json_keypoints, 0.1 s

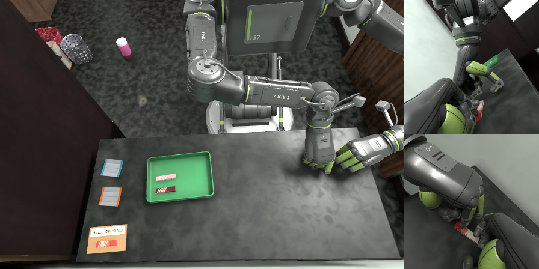R 482 114 780, -9 0 -100, 98 16 -9, 23, tips 17 21 106, 17 73 107, 6 44 74, -10 40 66, -21 39 60. L 501 159 794, 18 -57 -80, -24 76 -60, 0, tips 21 -44 80, 17 -48 125, 6 -43 74, -10 -40 67, -22 -39 60. Base. Camera 754 -172 1512, -45 -8 -89, 0 100 -9
{"right": {"points": [492.5, 114.0, 899.5, 460.8, 110.9, 781.9, 502.7, 117.6, 778.1], "thumb": [16.6, 20.8, 106.1], "index": [16.7, 73.2, 107.3], "middle": [6.4, 43.8, 74.0], "ring": [-10.1, 40.1, 65.9], "little": [-21.4, 39.4, 59.6]}, "left": {"points": [479.5, 227.7, 890.3, 498.4, 166.7, 788.3, 503.2, 151.4, 800.2], "thumb": [21.2, -43.9, 80.3], "index": [17.2, -47.8, 124.5], "middle": [5.9, -43.5, 74.2], "ring": [-9.9, -40.0, 66.5], "little": [-22.4, -38.5, 59.8]}, "base": [0.0, 0.0, 0.000]}

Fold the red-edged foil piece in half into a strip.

{"right": {"points": [492.2, 113.9, 898.4, 460.3, 110.7, 780.9, 502.5, 117.4, 777.0], "thumb": [16.5, 20.9, 106.1], "index": [16.7, 73.3, 107.7], "middle": [6.4, 43.9, 74.1], "ring": [-10.4, 40.2, 65.7], "little": [-20.9, 39.4, 59.7]}, "left": {"points": [474.8, 228.3, 893.0, 494.3, 167.4, 791.0, 499.3, 152.1, 803.0], "thumb": [21.0, -44.5, 80.2], "index": [17.1, -47.1, 124.6], "middle": [5.9, -43.5, 74.1], "ring": [-9.9, -40.0, 66.4], "little": [-22.4, -38.6, 59.7]}, "base": [0.0, -0.1, 0.000]}
